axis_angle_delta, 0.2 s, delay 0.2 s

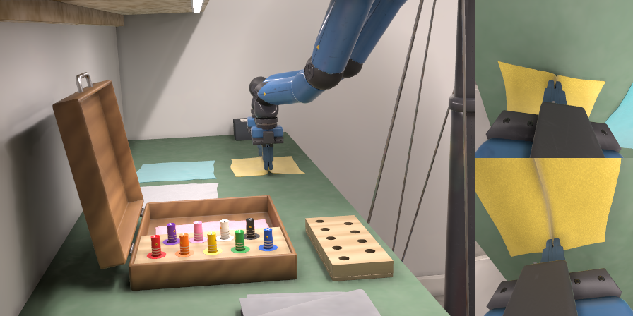R 581 -260 26, 0 0 -100, 87 49 0, 2. L 482 -86 26, 0 0 -100, 87 50 0, 2. Base. Camera -232 1513 449, 45 -87 -22, -89 -45 -4

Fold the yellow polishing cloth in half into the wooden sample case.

right position: -0.1 0.1 3.3; gripper: 0.2
left position: -0.1 0.0 3.4; gripper: 0.0
base: 0.0 0.0 0.0
